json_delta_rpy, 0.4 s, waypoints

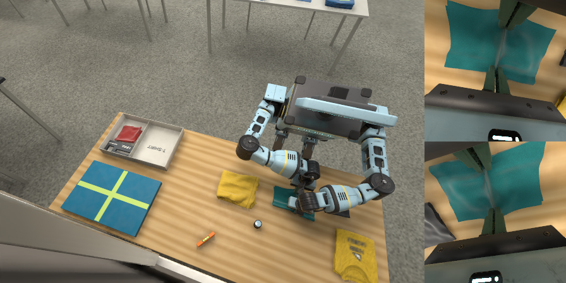R 444 -5 41, 14 0 -99, -1 -100 -1, 2. L 535 -6 39, -15 0 -99, 1 100 0, 5. Base. Camera 939 -294 1136, -51 -18 -84, -31 95 -2

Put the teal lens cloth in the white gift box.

{"right": {"position": {"x": 0.2, "y": -1.0, "z": 18.4}, "grip": 0.00}, "left": {"position": {"x": 0.6, "y": -0.8, "z": 18.3}, "grip": 0.00}, "base": {"forward": 0.0, "left": 0.1, "turn_left": 0.0}}
